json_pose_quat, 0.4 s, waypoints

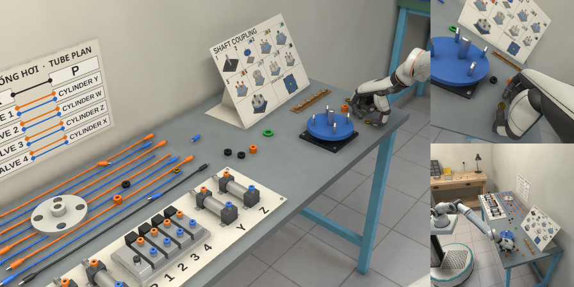R 772 -349 2, 1 0 -100, 99 12 1, 18, tips 24 39 155, 25 94 156, 9 62 105, -14 57 94, -30 56 85. Base. Camera -198 771 880, 73 -39 -56, -50 -87 -4
{"arm": {"position": [0.772, -0.349, 0.002], "rotation": [0.003, 0.665, 0.747, 0.001], "gripper": 0.018, "thumb": [0.024, 0.039, 0.155], "index": [0.025, 0.094, 0.156], "middle": [0.009, 0.062, 0.105], "ring": [-0.014, 0.057, 0.094], "little": [-0.030, 0.056, 0.085]}, "base": [0.000, 0.000, 0.000]}

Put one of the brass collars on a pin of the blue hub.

{"arm": {"position": [0.773, -0.350, -0.002], "rotation": [0.002, 0.665, 0.747, 0.001], "gripper": 0.017, "ring": [-0.014, 0.057, 0.093]}}
